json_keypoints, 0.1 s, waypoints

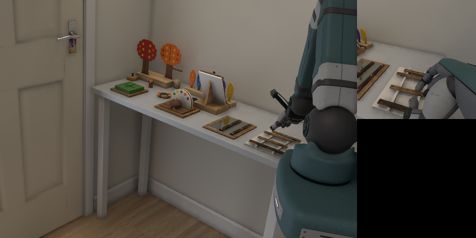R 127 -489 112, 48 -32 -82, -55 -84 0, 7, tips 18 31 106, 18 63 108, 6 43 74. Base. Camera 271 908 681, 13 -91 -39, -98 -18 9
{"arm": {"points": [70.0, -450.8, 210.6, 134.6, -477.3, 112.1, 119.7, -499.9, 112.1], "thumb": [17.8, 31.1, 106.2], "index": [18.0, 63.0, 108.0], "middle": [6.4, 43.3, 73.9]}, "base": [0.0, 0.0, 0.000]}

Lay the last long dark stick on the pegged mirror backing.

{"arm": {"points": [88.4, -492.4, 176.5, 151.6, -514.3, 76.0, 138.2, -537.0, 76.0], "thumb": [17.9, 31.2, 106.4], "index": [17.6, 62.7, 107.3], "middle": [6.4, 43.4, 74.1]}, "base": [0.4, 0.0, 0.001]}
